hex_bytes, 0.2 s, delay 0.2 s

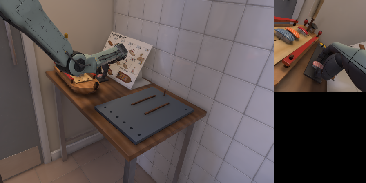R -190 497 1155, -13 98 15, -64 -20 75, 31, tips 19 29 149, 30 79 150, 8 80 150, -14 50 73. Base. Camera 1372, 5 46 89, 100 -10 0

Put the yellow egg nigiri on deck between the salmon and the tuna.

8068606DE800800800B9D7F38108038008008008008008007FF7F783A800800800
